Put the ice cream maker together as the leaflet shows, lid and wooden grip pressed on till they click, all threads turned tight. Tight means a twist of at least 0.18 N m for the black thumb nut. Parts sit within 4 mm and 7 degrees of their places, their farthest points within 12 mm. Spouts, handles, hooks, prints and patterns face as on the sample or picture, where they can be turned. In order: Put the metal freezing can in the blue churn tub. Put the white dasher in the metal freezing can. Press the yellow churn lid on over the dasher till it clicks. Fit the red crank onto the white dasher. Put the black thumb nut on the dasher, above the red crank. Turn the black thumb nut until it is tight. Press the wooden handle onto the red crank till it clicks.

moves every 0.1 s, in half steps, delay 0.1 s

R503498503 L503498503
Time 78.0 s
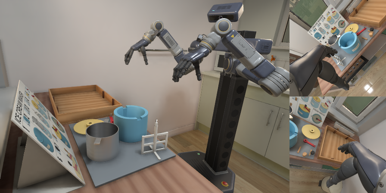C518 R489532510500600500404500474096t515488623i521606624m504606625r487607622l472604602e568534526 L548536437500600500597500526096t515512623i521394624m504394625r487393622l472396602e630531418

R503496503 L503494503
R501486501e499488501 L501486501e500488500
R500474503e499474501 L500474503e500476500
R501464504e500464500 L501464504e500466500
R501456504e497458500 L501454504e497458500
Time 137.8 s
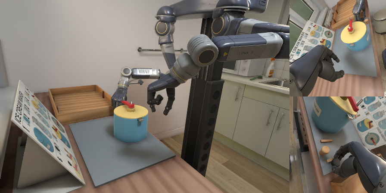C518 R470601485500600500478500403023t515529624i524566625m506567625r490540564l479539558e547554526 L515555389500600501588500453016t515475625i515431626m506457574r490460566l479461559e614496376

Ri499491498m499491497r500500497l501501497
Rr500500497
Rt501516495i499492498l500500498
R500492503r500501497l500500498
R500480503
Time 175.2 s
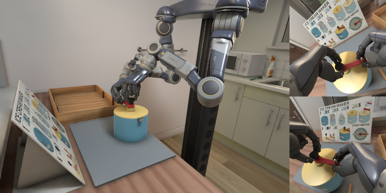C518 R477571451541564435416500446011t516531625i524557626m507557625r490543556l478542551e546554532 L487562436499600501575500567026t515474624i524434625m507433625r490460566l479461559e562541403

Lt501500500i500500501m500501500
L503500500500514500500t501492498i499502499m500504498r500500499l500500499
L502500501500536500500t502484495i499506498m499508497r500500497l500500498
L503500502500564500500t502477492i499510496m499511495l501500497e548486458
L503500502500590500500i499509497r500500497
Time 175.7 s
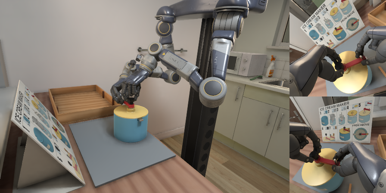C518 R477571451541564435416500446011t516531625i524557626m507557625r490543556l478542551e547554532 L488563436500600500585500553021t516471624i523436625m506435625r490460564l479461558e564541402

L503500502500606500500t500481494m500511496r500500497l501499497e561456430
L505500504500610500500t500479493i498510497m500512496r500500497
L505502504501608498500t501476492i498511497r500500497l500500498
L503502502501602498500m500513495r500499497l500500498
L503500502503598500500l500500498
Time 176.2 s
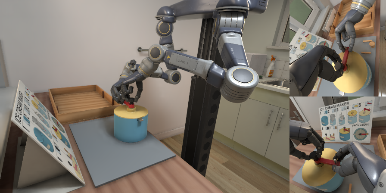C518 R477571451541564435416500446011t516531625i524557626m507556625r490543556l478542551e546554532 L488563436501600499592499460020t515471624i523437625m506435625r490460560l479460554e575528385

L503502502502596501500t502477492i499510497r500499498l500499498
L503500502500598500500
L505500504501604498500t501479493i499509497m499511496r500499498l500499499
L505502504501608498500t501480494i499508498l500499499
L505502504500612500500e402464523
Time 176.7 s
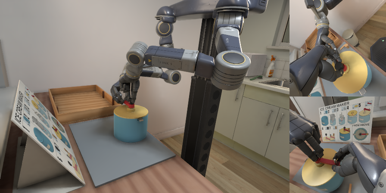C518 R477571451541564435416500446011t516531625i524557626m507556625r490543556l478542551e546554532 L488563435500600500523500403020t515471624i524437625m506435625r490459557l479459552e564517380

L505500504500614500500t501481494m500510496r499499499l500499499
L506500502498612499500i499507498r499498499
L506502502498610499500t500482494i499506498m500509497e406464551
L506500502500592497500
Rt501515495i499493497m499493497 L504500501500568497500m500508497
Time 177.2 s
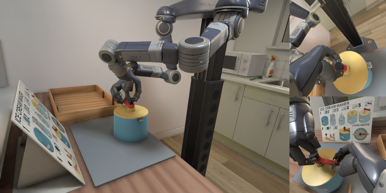C518 R477571451541564435416500446011t516531625i524557626m507556625r490543556l478542551e547554532 L488563435499600500430500429021t515472624i524437625m506436625r490457556l478458551e538507389

L504500501498538499500
L506500502
Lt500480494m500508497
L506500502498502499500
hold
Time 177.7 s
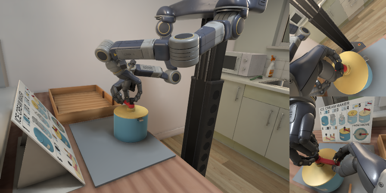C518 R477571451541564435416500446011t516531624i524557625m506556625r490543556l478542551e547554532 L488563435500600500415500447021t515472624i524437625m506436625r490457556l478458551e532505394

Lt500483495i499505498m500507497
Lt500494498i500502499m500503499
L506498502500496500500t500501500i500499500m500499500
L506500502500458500500t500502500i500498500m500498500e529510477
L506500502497414500500t500502500i500496500m500496500
L504500501498394499500t500503500i500495500m500495500e584536450
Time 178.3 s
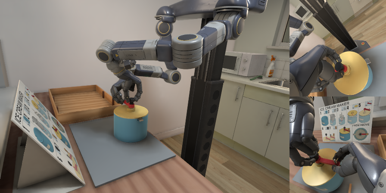C518 R477571451541564435416500446011t516531624i524557625m506557625r490543556l478542551e547554532 L489563435500600500428500431025t514476624i524436624m506435625r490457556l478458551e534505392

L504500501500388500500t501504500i500494501m500494500r500501502l500501501
L500500503499388502500t500503500i500495501r500502506l501502505e601538460
L499498504500390503500t500501500r500502504l500502504
L500498503502392501500i500498500m501499500r500502504l501502506e594528479
L500500503500392500500r500501505
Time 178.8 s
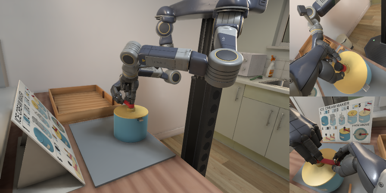C518 R477571451541564435416500446011t516531624i524557625m506557625r490543556l478542551e547554532 L489563436500600499523499403036t515479624i524429625m506428625r490459560l478460555e559515381

L500500503500396500500l501500504e569544511
L501498506502402501500r500499503l501500502
L499498504500402500500r500500502l500500501e534554532
L499498502500400500500
L497498500499398502500
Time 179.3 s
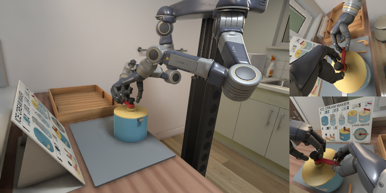C518 R477571451541564435416500446011t516531624i524557625m506557625r490543556l478542551e547554532 L489563436501600500592499462036t515479624i524428625m507428625r490460566l479461559e576526383

Rt500515495i499494498 L496500499497394500500
L497500500498390499500t500495500i500504500m500504500e442550569
L500500500498388499500
L501502498498404499500i500504500m500504500
L503504500498446499500t500496500i500504500m500504500e456506530
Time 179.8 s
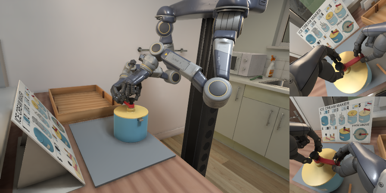C518 R477571451541564435416500446011t515531624i524557625m506557625r490543556l478542551e546554532 L488562436499600501583500556029t515475624i524431625m507431625r490460566l478461559e567541401

Li500504500m500504500
Lt500497500i500504500m500504500
L503502500498518499500t501494498i500502499m500502499r500500499
L502502501498562499500t502483495i499506498m499506497r500500497l501499498
L502500504500598497500t502474491i498511496m499510495e568476441
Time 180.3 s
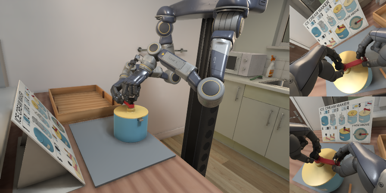C518 R477571451541564435416500446011t515531624i524557625m506557625r490543556l478542551e546554532 L488563436500600500581500559023t516472624i524435625m507434625r490460566l478461559e562542404

L503500502500610500500t501476492m499511496r500500497l501499497
L503500502502610501500i498513496m500512496r500500497
L505500504503606500500t500477492l500500498
L502500504501592498500r500500497l500500498e502434440
L502500504502554501500l500500498
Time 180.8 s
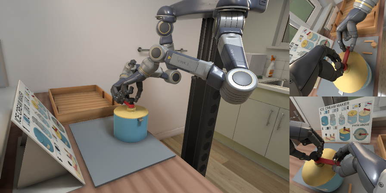C518 R477571451541564435416500446011t515531624i524557625m506557625r490543556l478542551e546554532 L488563435501600500594499466020t516470624i523435625m506435625r490460561l479460555e576530387

L502498504502520501500m500511496r500499497l500499498
hold
L502500504t499478492i499511497m500510496r500499498l500499498
L502500504500508500500t499479493r500499498l500499498
L504502505498544499500t499480493i499510497
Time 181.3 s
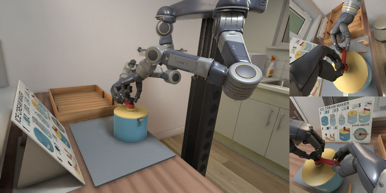C518 R477571451541564435416500446011t515531624i524557625m506557625r490543556l478542551e546554532 L488563436500600500587500450020t515470624i523435625m506435625r490459558l478459552e576525383

L505502504498580499500m500509496r500499499
L503500502501598498500t501481494i499509497r500499499
L503500502501604498500r500498499
L505500504501608498500
L505500504500610500500
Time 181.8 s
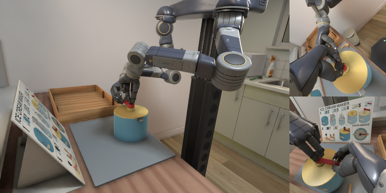C518 R477571451541564435416500446011t516531624i524557625m506556625r490543556l478542551e546554532 L488563435500600499527499404020t514471624i524436625m506435624r490457556l478458551e565518380

L505500504502580501500t501480493e430474518
L505500504501536498500
hold
Lt501477492i499509497m500510496
Li499510497
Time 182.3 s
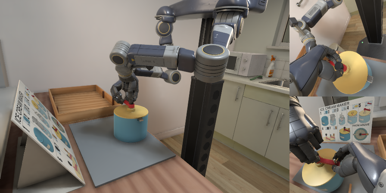C518 R477571451541564435416500446011t516531624i524557625m506557625r490543556l478542551e547554532 L488563435500600500481500402020t514471624i524436624m506435624r490457556l478458551e551513383

L506500502500532500500t502476491
L506500502500578500500
L506500502498604499500e413462545
L506500502498610499500t502477492i498509497
L506500502498578499500
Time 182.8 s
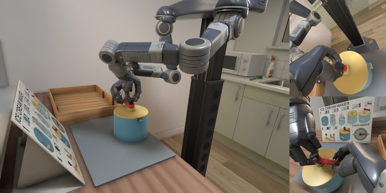C518 R477571451541564435416500446011t516531624i525557625m506556625r490543556l478542551e547554532 L488563435499600500431500428020t515471624i524437624m506436624r490457556l478458551e539508389

L507500500498534499500
L507500500t500478493i499508498m500507497
hold
Lt499480494i499507498m500506498
L507500500t500491498i499503499m500503499
L507498500t500500499i500499500m500499500
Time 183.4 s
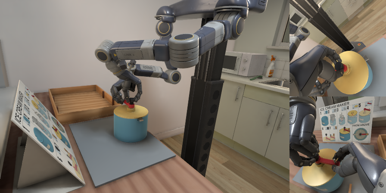C518 R477571451541564435416500446011t516531624i525557625m506556625r490543556l478542551e547554532 L488563435500600500415500447020t515472624i523437625m505436624r490457556l478458551e532505394

L507498500498468499500t500501500i500498500m500498500e520506483
L506500499498422499500t500502500i500497500m500497500
L506500499500394500500t501502500i500495500m500496500e582534448
L504500501500388500500t502503499i500494500m500495500r500501502l500501501
L502500501499386502500t501503500m501495501r500502506l500500503e599538459
